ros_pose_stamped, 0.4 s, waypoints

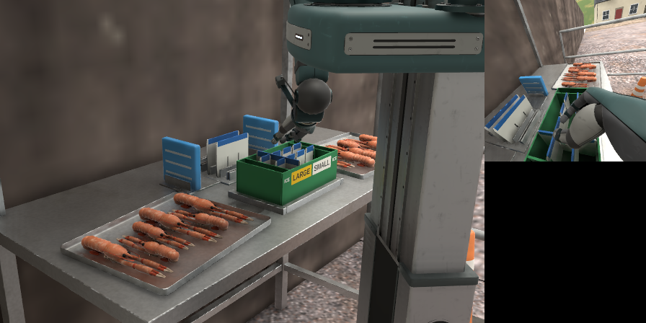R 104 -392 153, 58 -48 -66, -74 -64 -18, 6, tips 15 32 124, 16 62 125, 6 44 74. Base. Camera 293 872 522, -7 -95 -32, -100 7 0
pose: {position: {x: 0.1043, y: -0.3922, z: 0.1525}, orientation: {x: 0.814, y: -0.412, z: 0.400, w: 0.090}}
gripper: {position: 0.0062}
thumb: {thumb_x: 0.0151, thumb_y: 0.0317, thumb_z: 0.1240}
index: {index_x: 0.0155, index_y: 0.0620, index_z: 0.1251}
middle: {middle_x: 0.0061, middle_y: 0.0438, middle_z: 0.0742}
base: {forward: 0.0000, left: 0.0000, turn_left: 0.000}

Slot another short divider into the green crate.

pose: {position: {x: 0.1051, y: -0.3924, z: 0.1525}, orientation: {x: 0.814, y: -0.412, z: 0.400, w: 0.090}}
thumb: {thumb_x: 0.0151, thumb_y: 0.0318, thumb_z: 0.1240}
index: {index_x: 0.0154, index_y: 0.0617, index_z: 0.1250}
middle: {middle_x: 0.0061, middle_y: 0.0439, middle_z: 0.0743}
base: {forward: -0.0195, left: -0.0004, turn_left: 0.041}
